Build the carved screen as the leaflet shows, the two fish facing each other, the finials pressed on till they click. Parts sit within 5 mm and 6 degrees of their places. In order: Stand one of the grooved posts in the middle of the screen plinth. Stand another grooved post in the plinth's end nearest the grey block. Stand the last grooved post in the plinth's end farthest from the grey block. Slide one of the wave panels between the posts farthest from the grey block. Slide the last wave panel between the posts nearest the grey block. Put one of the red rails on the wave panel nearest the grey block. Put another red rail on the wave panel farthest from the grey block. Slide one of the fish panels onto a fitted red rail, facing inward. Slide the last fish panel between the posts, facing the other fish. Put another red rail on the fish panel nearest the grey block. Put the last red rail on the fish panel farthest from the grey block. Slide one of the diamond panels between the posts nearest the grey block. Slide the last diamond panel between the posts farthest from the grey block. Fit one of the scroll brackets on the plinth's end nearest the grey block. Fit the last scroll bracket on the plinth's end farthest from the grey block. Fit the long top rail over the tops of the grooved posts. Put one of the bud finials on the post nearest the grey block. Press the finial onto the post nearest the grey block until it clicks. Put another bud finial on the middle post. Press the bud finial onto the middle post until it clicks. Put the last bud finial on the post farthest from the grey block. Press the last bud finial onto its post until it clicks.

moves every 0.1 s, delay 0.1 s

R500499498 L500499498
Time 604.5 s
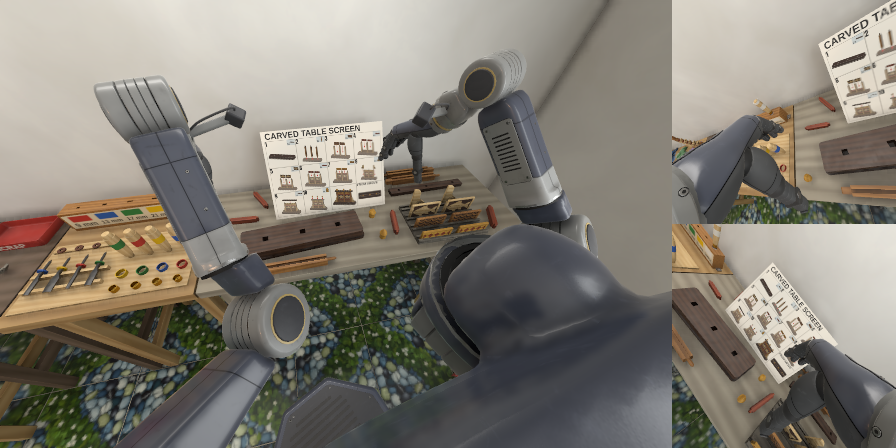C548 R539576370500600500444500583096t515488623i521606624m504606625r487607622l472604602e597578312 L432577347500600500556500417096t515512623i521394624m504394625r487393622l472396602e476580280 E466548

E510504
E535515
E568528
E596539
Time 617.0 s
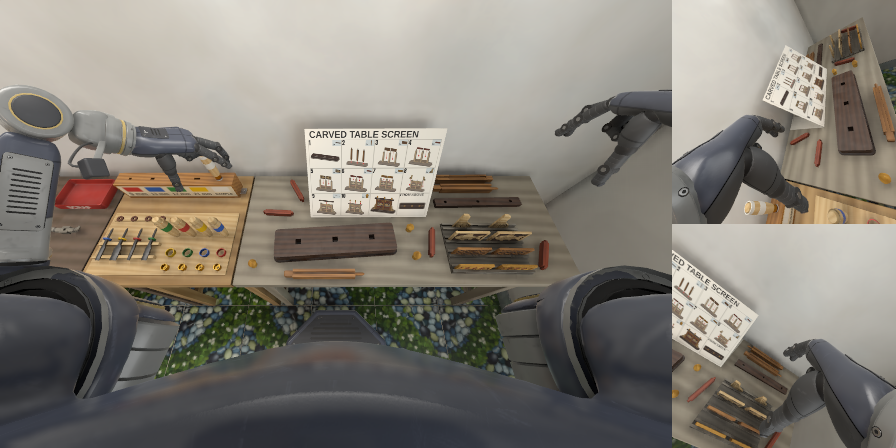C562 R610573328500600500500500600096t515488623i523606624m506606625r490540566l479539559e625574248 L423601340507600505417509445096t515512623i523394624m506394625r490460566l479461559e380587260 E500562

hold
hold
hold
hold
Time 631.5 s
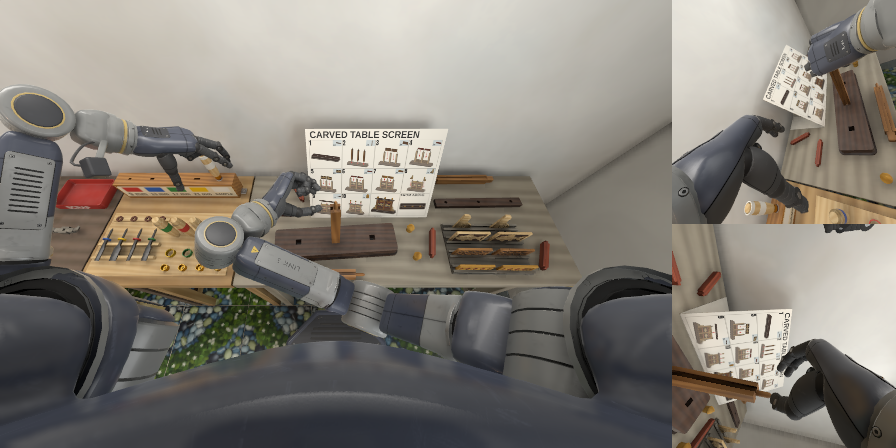C562 R491605329579556524480487597033t515523624i524571625m506571626r490541566l479539559e518619267 L424601340507600505417509445096t515512623i523394624m506394625r490460566l479461559e381587259 E500562

R539484515502499506500e512508495
R544490517502499505500e518509499
R549495519501500504500e522509500
R552498521501500504500e522509499
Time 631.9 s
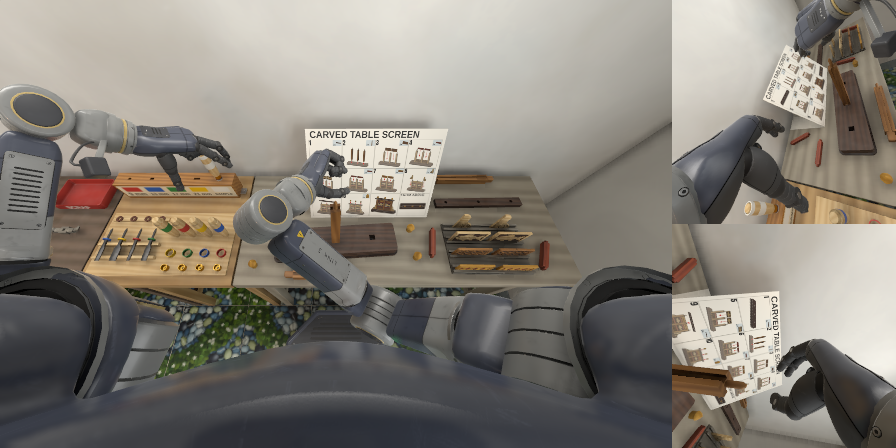C562 R509601337574562526480483597033t515523624i524571625m506571625r490541566l479539559e525623266 L424601340507600505417509445096t515512623i523394624m506394625r490460566l479461559e381587259 E500562

R552499521501499505500
R552499520501499504500
R552499520501499504500
R552499521501499504500
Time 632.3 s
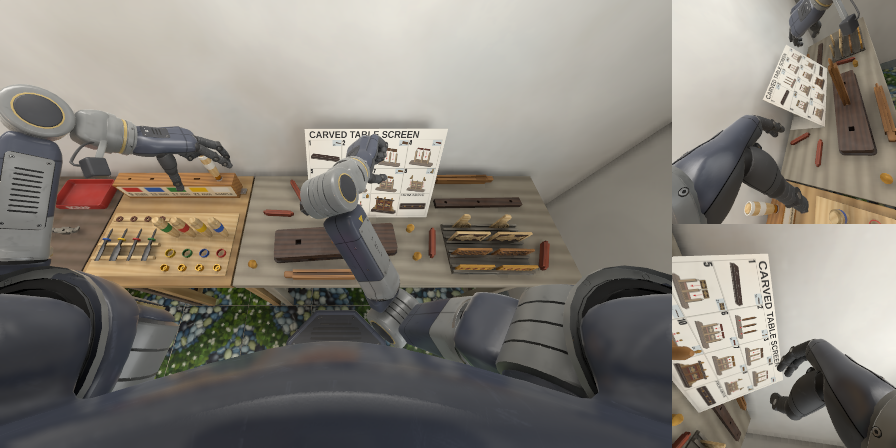C562 R532601346569567527480481596033t515523624i524571625m506571625r490541566l479539559e533626265 L424601340507600505417509445096t515512623i523394624m506394625r490460566l479461559e381587259 E500562

R552499521501500504500
R552499520501500505500
R553499520501499505500
R553499521501499504500
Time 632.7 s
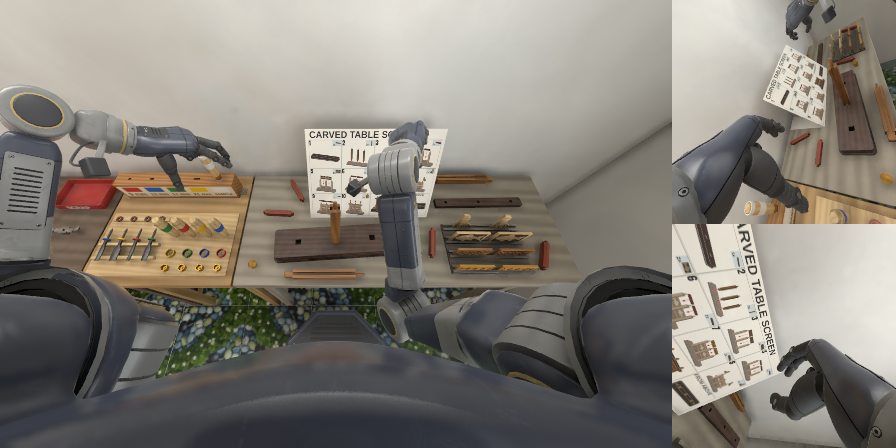C562 R554601356564571528481479596033t515523624i524571625m506571625r490541566l479539559e538626268 L423601340507600505417509445096t515512623i523394624m506394625r490460566l479461559e381587259 E500562

R552500521501499504500
R551502520501499504500
R550505519502499504500
R548509519502499504500
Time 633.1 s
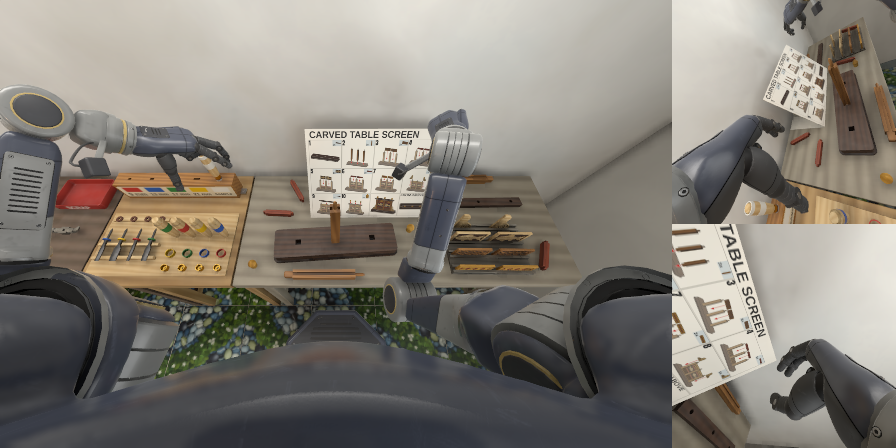C562 R574601364560574529481477596033t515523624i524571625m506571625r490541566l479539559e540625274 L423601340507600505417509445096t515512623i523394624m506394625r490460566l479461559e380587259 E500562

R546515518501500504500
R543520517501500504500
R541526516501499504500
R539531515501499504500
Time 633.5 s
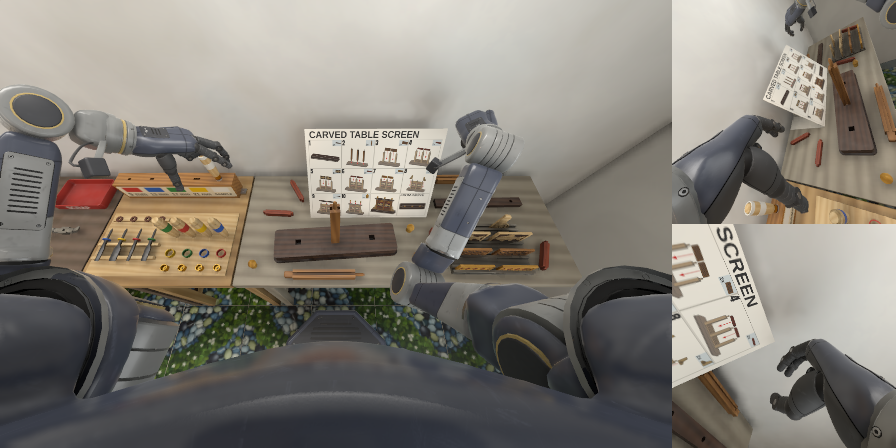C562 R593609373555578531482475595033t515523624i524571625m506571625r490541566l479539559e544623279 L423601340507600505417509445096t515512623i523394624m506394625r490460566l479461559e380587259 E500562

R537536514501499503500
R535540513501499503500
R534542513500499503500
R534541514500500503500
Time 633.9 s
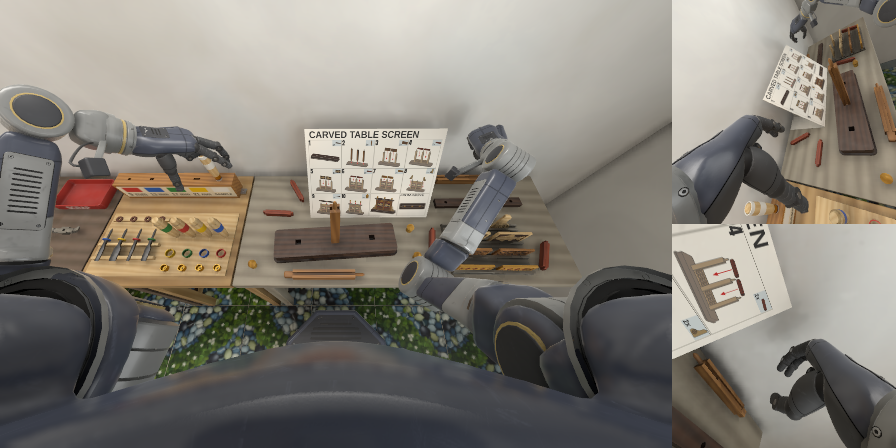C562 R611627380550581532482473595033t515523624i524571625m506571625r490541566l479539559e551622282 L423601340507600505417509445096t515512623i523394624m506394625r490460566l479461559e380587259 E500562

R533541514501500503500
R532541514501499503500
R530540514501499503500
R526539515500499502500
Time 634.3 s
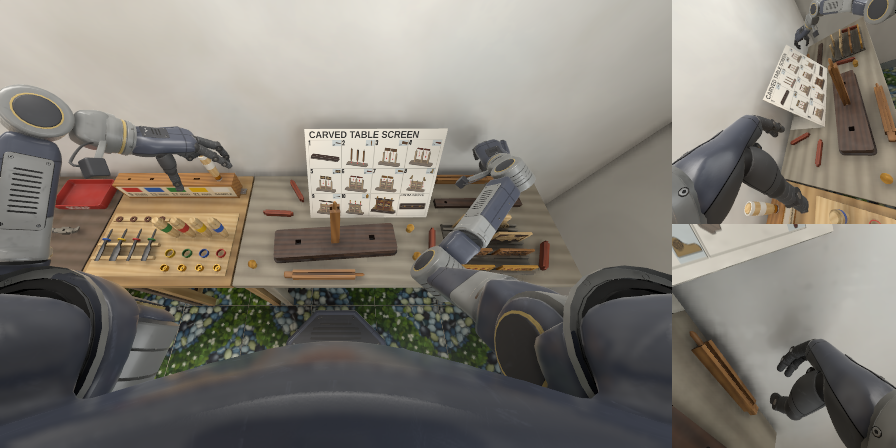C562 R625645386546583533484471594033t515523624i524571625m506571625r490541566l479539559e559619287 L423601340507600505417509445096t515512623i523394624m506394625r490460566l479461559e380587259 E500562

R522537516500499502500
R518534516
R510526513
R501516510500499500500
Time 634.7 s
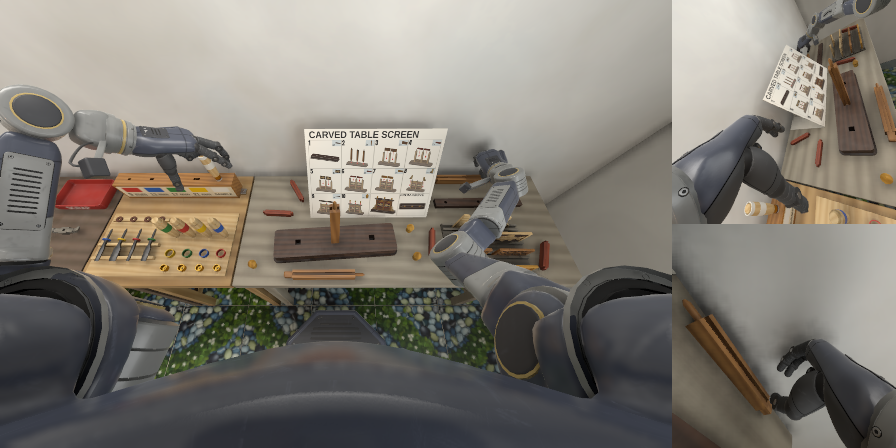C562 R634659393544583533484471594033t515523624i524571625m506571625r490541566l479539559e568613293 L423601340507600505417509445096t515512623i523394624m506394625r490460566l479461559e380587259 E500562

R497507505
hold
hold
Rm500503501
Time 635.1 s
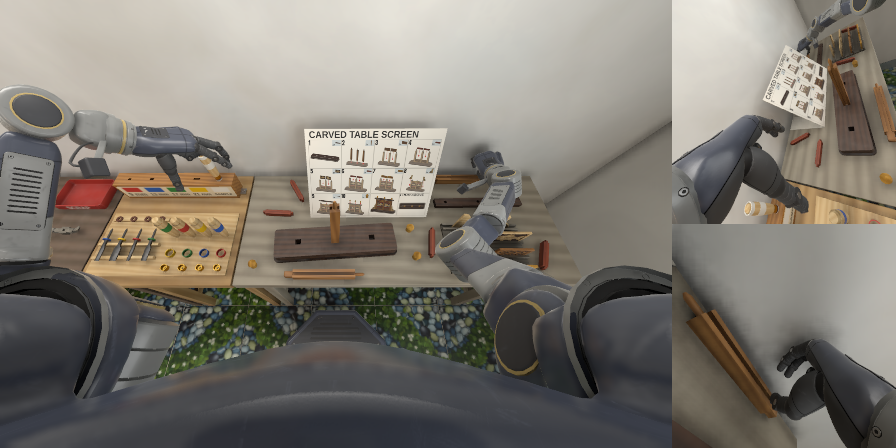C562 R634661394544583534484470594032t515523624i524571625m506569625r490541566l479539559e569612295 L423601340507600505417509445096t515512623i523394624m506394625r490460566l479461559e380587259 E500562

R498502501
R499503501502498500500
R500505500505496499500
R501507499505496498500m500503500
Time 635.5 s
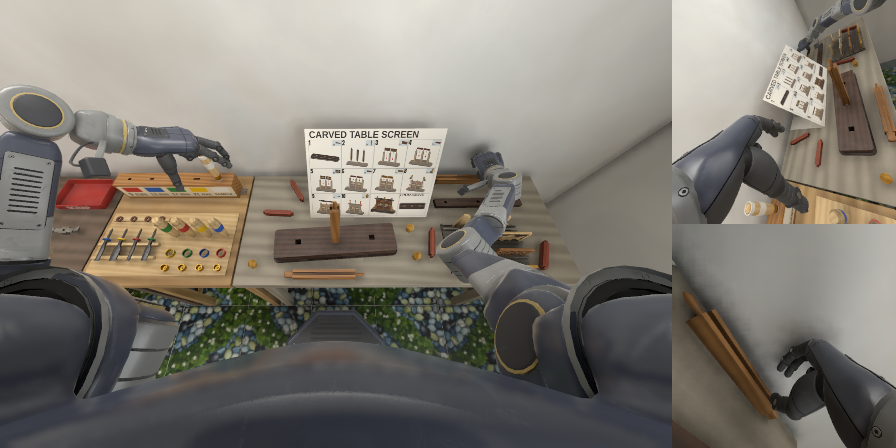C562 R634661395543581539481466592033t515523624i524571625m506571626r490541566l479539559e570613293 L423601340507600505417509445096t515512623i523394624m506394625r490460566l479461559e380587259 E500562

R501509499504497499500
R501511499503498499500
R500514499m500501500
R500515498500500500500
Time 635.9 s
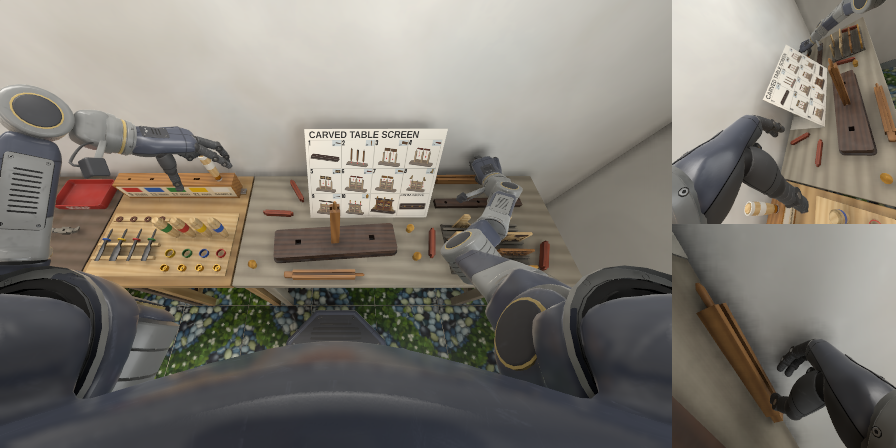C562 R634666395543579544478462590034t515523624i524571625m506572625r490541566l479539559e572613293 L423601340507600505417509445096t515512623i523394624m506394625r490460566l479461559e380587259 E500562

R500512499499501500500m500499500
R500508498498501500500
R499505497497502500500
R498502495496505500500m500499500
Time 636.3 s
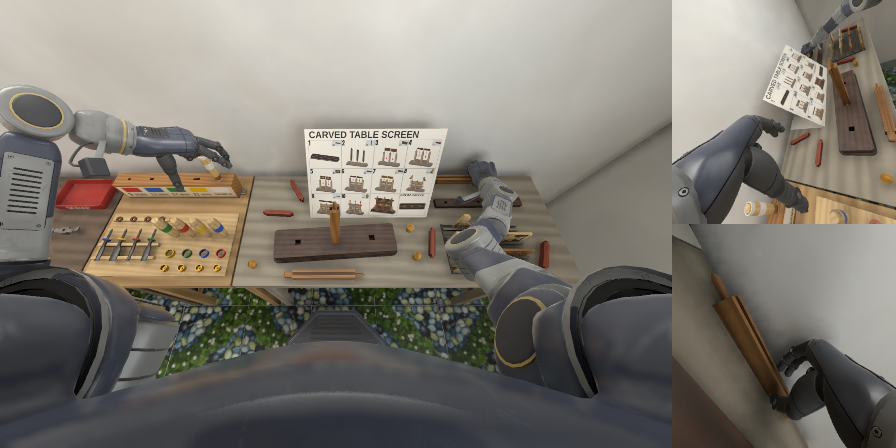C562 R634671394544580542479464591033t515523624i524571625m506572625r490541566l479539559e574611294 L423601340507600505417509445096t515512623i523394624m506394625r490460566l479461559e380587259 E500562

R498501493494508501500i500499500
R498500492493509501500
R498499492494509500500
R498499494495508500500
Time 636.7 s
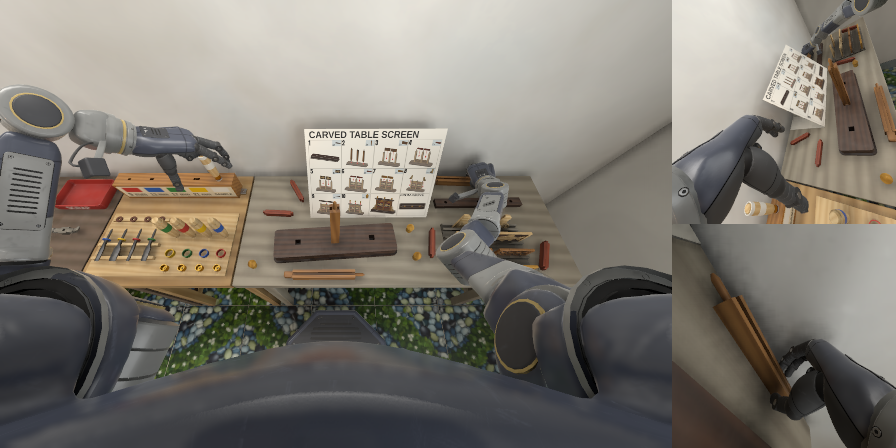C562 R633672391548583528491473596033t515523624i524571625m506571625r490541566l479539559e568614293 L423601340507600505417509445096t515512623i523394624m506394625r490460566l479461559e380587259 E500562

R499499495496507500500
hold
R500500498499501500500
hold
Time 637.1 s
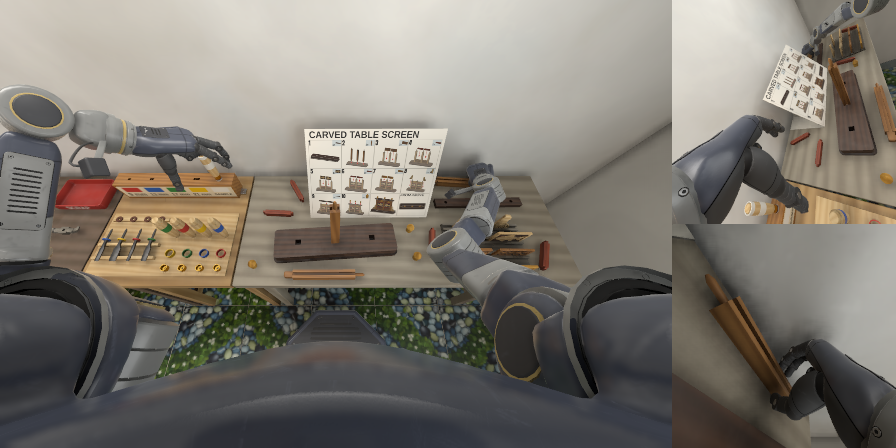C562 R633672389549584521497477597033t515523624i524571625m506571625r490541566l479539559e565614294 L423601340507600505417509445096t515512623i523394624m506394625r490460566l479461559e380587259 E500562

hold
R500500500495501500500
R500502502491503501500t500503500i500496500m500496500
R498502503493503501500t500504500m500495500
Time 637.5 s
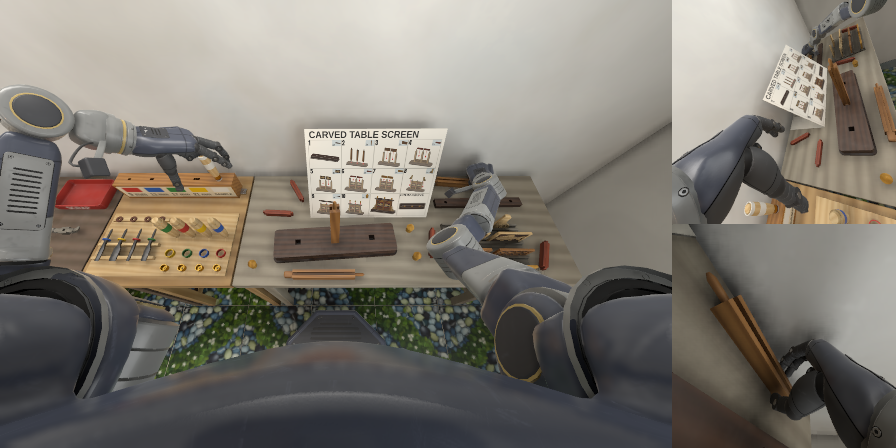C562 R633672390549585517499482598032t515523624i524571625m506571625r490541566l479539559e564613296 L423601340507600505417509445096t515512623i523394624m506394625r490460566l479461559e380587259 E500562

R498502501496501500500t500504500i500496500m500495500
R499501500498500500500t500503500i500496500m500495500
Rt500499500i500496500m500495500
Ri500495500m501500500
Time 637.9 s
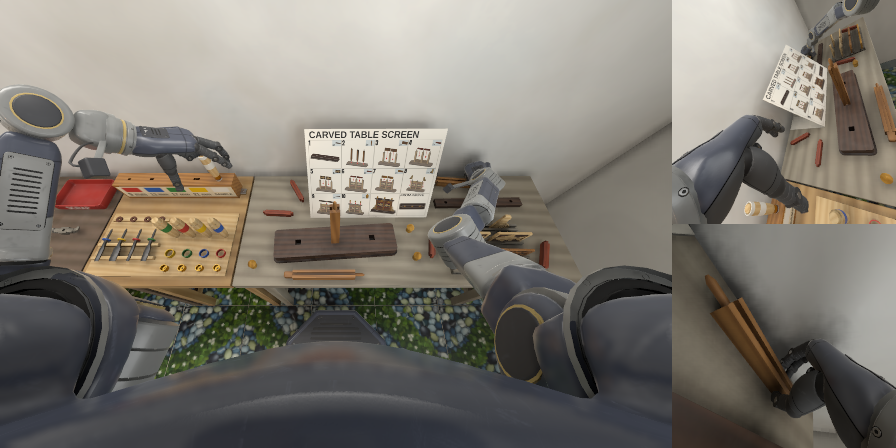C562 R633673390549587511501487599024t515526624i524565625m506564626r490541566l479539559e565609300 L423601340507600505417509445096t515512623i523394624m506394625r490460566l479461559e380587259 E500562

Rt501505499i499499500m500498499
Rt501512498i499498499m500496498r500500498l500501498
Rt502517496i499495498m499493497r500500497l501500497
R501499498i499493498m500492497r500500497l501501497
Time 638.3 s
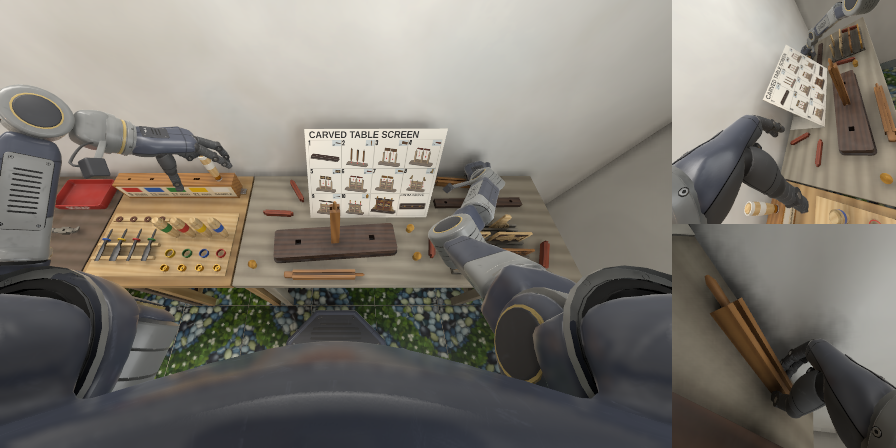C562 R633673390549587511501487599022t515527624i523564625m506564625r490541564l479539557e565609300 L423601340507600505417509445096t515512623i523394624m506394625r490460566l479461559e380587259 E500562

Rt501516496i499492498m500491497r500500497l501501498
R500493498r500500497l500501498
R500481497500500501500r500500497l500500498
R502469491500500503500i499493498m499492497r500500497l500500498e489502500
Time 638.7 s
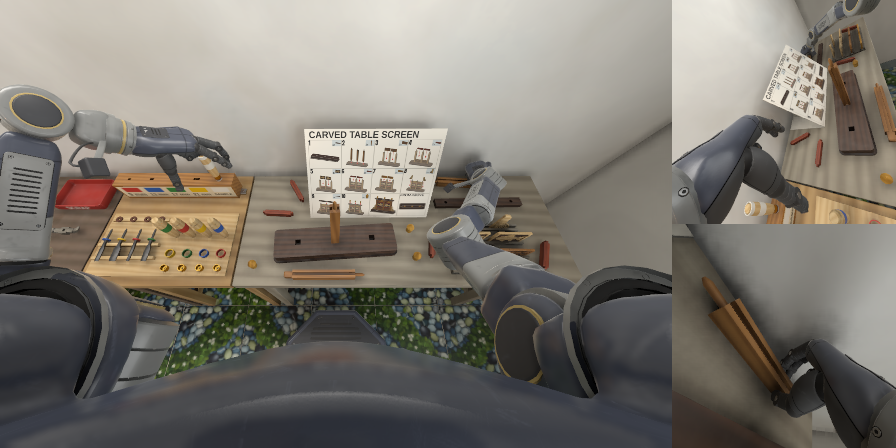C562 R632671390549587511501488599021t515527624i524564625m507563625r490541561l479540555e564609300 L423601340507600505417509445096t515512623i523394624m506394625r490460566l479461559e380587259 E500562

R503461481499499507500e489503499
R503457473499499511500r500501498l500501498e494503498
R504455468499499513500e499500500
R505455466499499514500
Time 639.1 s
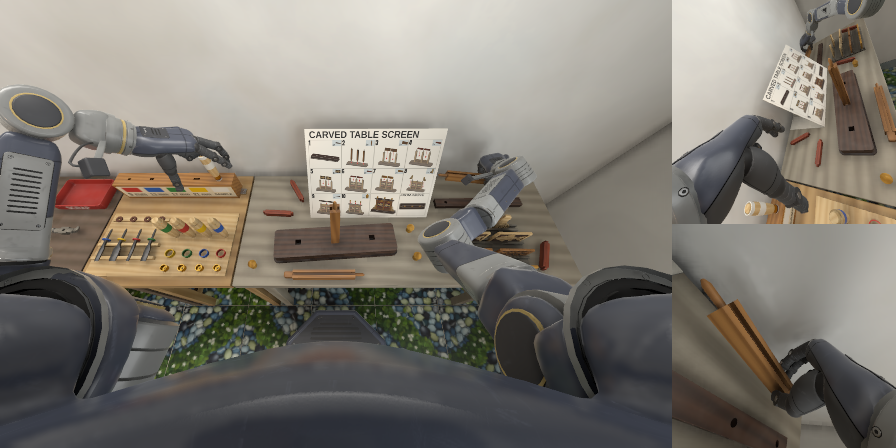C562 R633652379536593510501489599021t515527624i523564625m506563625r490541558l478541552e559611298 L423601340507600505417509445096t515512623i523394624m506394625r490460566l479461559e380587259 E500562

R506454466499499514500r499501498l500501499
R505455467499499514500
R503456468499499514500
R499459470499499515500
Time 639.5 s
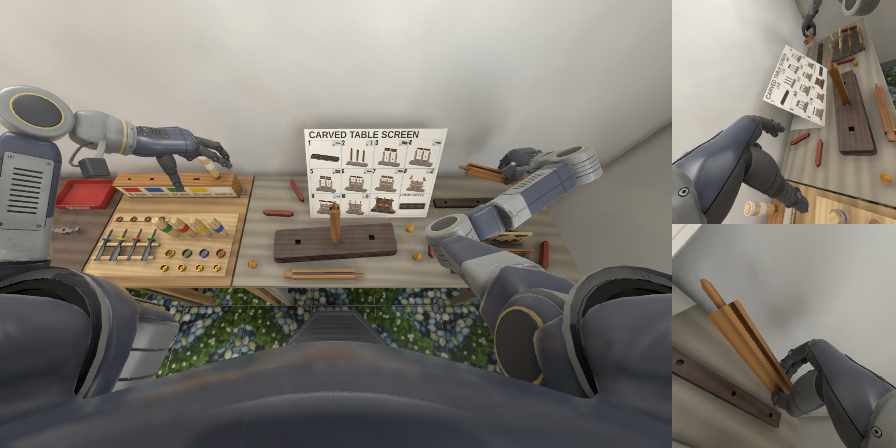C562 R634633366517598510501490599021t515527624i523564625m506563625r490542556l478542551e564608301 L423601340507600505417509445096t515512623i523394624m506394625r490460566l479461559e380587259 E500562

R494464473498499515500e513483513
R486470478498499514500e507485512
R479475483499499514500
R471481487499498514500
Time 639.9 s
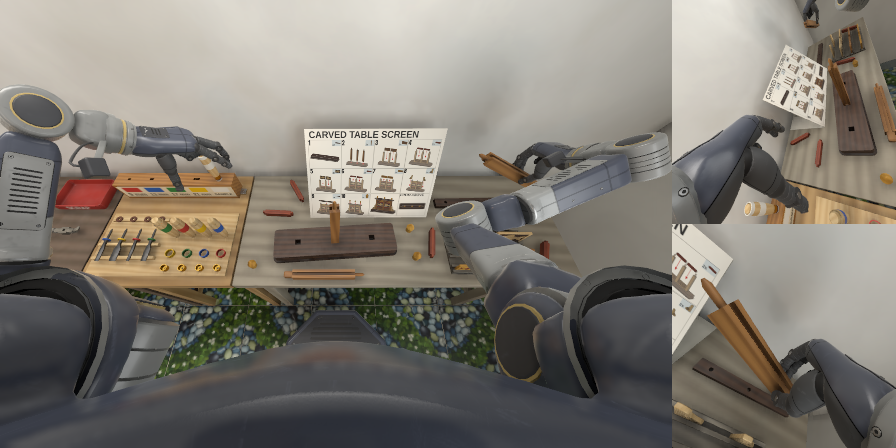C562 R627620356496600509501491600021t515527624i523564625m506563625r490542556l478542551e566602305 L423601340507600505417509445096t515512623i523394624m506394625r490460566l479461559e380587259 E500562

R464486492499498515500
R457492496498499515500
R452496500498499514500
R448499502499499514500e471504500
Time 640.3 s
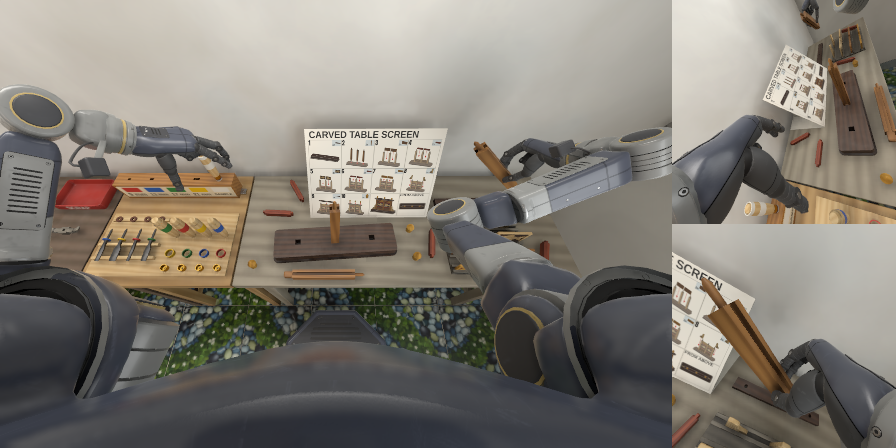C562 R608616354475597507501493600021t515527624i523564625m506563625r490542556l478542551e559603306 L423601340507600505417509445096t515512623i523394624m506394625r490460566l479461559e380587259 E500562

R447500502499498514500e469503499
R447500502499498514500e469504496
R448500502499499514500e469504494
R448500502499499514500e468504492
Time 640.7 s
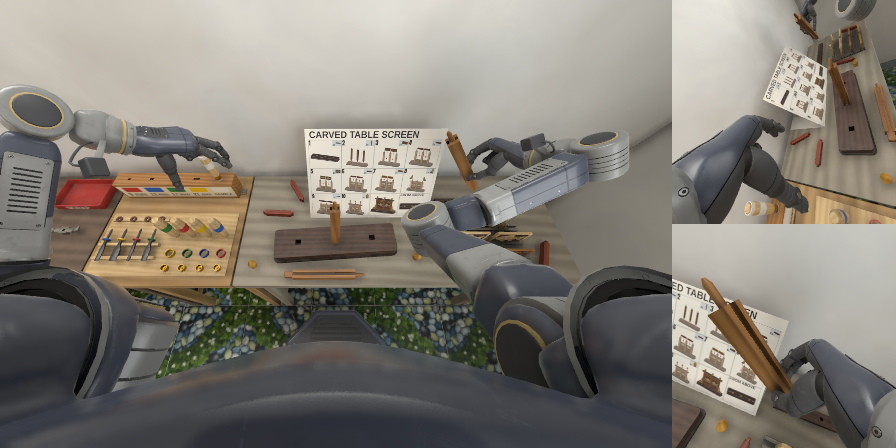C562 R587616355458591505500495600021t515527624i523564625m506563625r490542556l478542551e549604305 L423601340507600505417509445096t515512623i523394624m506394625r490460566l479461559e380586259 E500562

R448500502499499514500e468503490
R448501502499498514500e468502489
R448501502499498514500e468502487
R448501502500499514500e468501485
